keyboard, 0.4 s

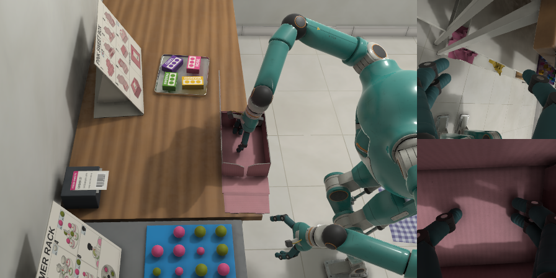R 151 1273 1153, -25 97 3, -1 -4 100, 68, tips 0 -43 145, 12 42 147, -12 42 146. L 271 1352 798, -57 71 41, -21 -61 76, 100, tips 0 59 146, 12 -58 147, -12 -58 146. Base. Camera 2094, 2 74 67, 100 -3 0

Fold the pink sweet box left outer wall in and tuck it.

R> z7 L> a20 f1 w24 i4 q6 l4
